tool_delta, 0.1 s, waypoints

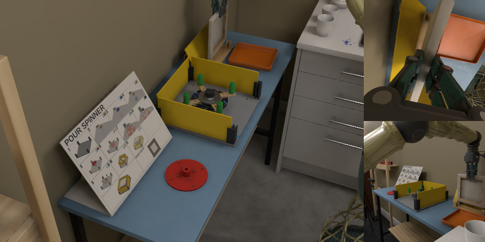R 158 945 1882, 0 100 0, 91 0 -42, 16. Base. Camera 1173, 0 64 77, 100 1 0

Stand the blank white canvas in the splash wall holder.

R500500533500500500484 B500500500
